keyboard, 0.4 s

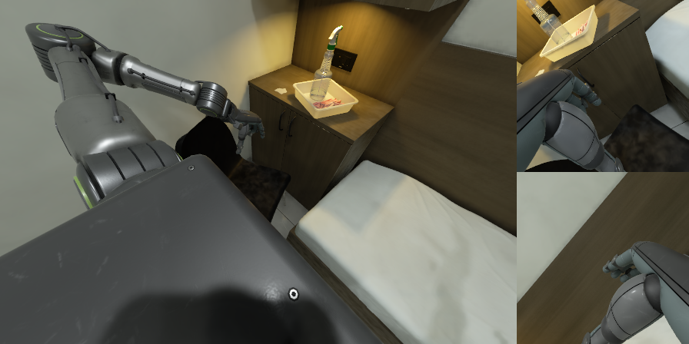R 805 439 -61, 0 1 100, 99 -13 1, 114, tips 18 -13 147, 25 124 148, 5 125 149, -15 125 145, -33 123 122. L -28 478 520, 4 100 -1, -74 2 -68, 78, tips 18 11 147, 18 -117 149, 7 -52 88, -12 -48 79, -26 -46 71. Camera 1361, 0 79 61, 100 0 0

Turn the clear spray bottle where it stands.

R> d1 L> d43 r33 w72 k5 q7 l12 x20 thumb 0 -9 0 index 0 14 1
